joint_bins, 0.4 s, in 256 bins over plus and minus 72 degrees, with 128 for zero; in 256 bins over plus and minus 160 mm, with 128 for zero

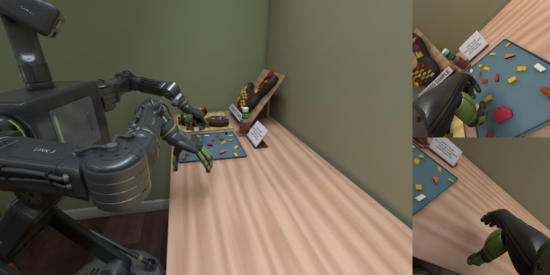R joints 88 10 -88 115 52 -94 91, 400 70 87, -1 0 -100, 98 20 -1, 88, tips 15 -5 124, 21 98 125, 4 98 126, -12 99 122, -28 99 105. L joints 88 104 -93 131 61 -59 46, 355 430 61, -2 1 -100, -98 -20 1, 11, tips 17 -28 107, 18 -66 108, 6 -44 74, -10 -40 66, -21 -40 58. Torso joints 343. Base. Camera 538 -524 461, -13 90 -41, 99 13 -4

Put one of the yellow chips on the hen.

128 128 128 128 128 128 128 234 128 128 128 128 128 128 128 128 128 128 128 128 128 128 128 125 103 129 133 115 114 156 31 128 128 128 128 128 128 128 128 128 128 128 128 128 128 128 128 128 128 128
